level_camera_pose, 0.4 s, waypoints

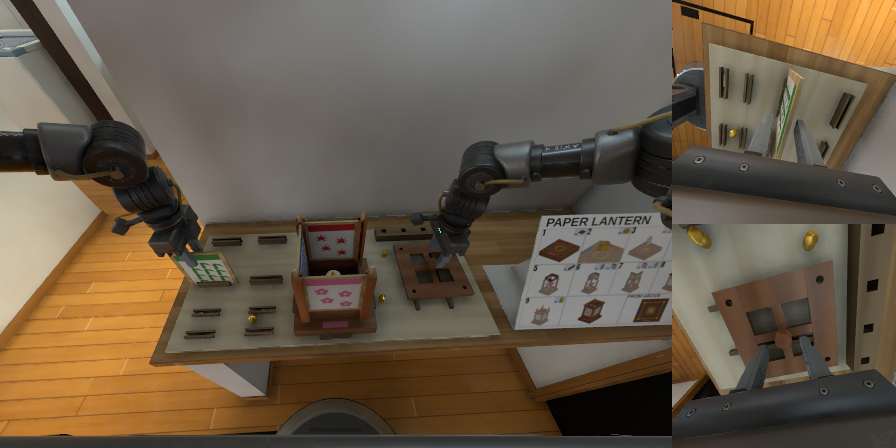R 272 564 392, 0 100 0, -7 0 100, 44. L -348 501 351, 0 100 0, -5 0 100, 30. Base. Head 0 48. Camera 657, 0 74 67, 100 1 0
R568641348500600500493500600044 L413625338500600500495500600030 B500500500 E500500

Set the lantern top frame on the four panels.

L413626338500600500495500600030
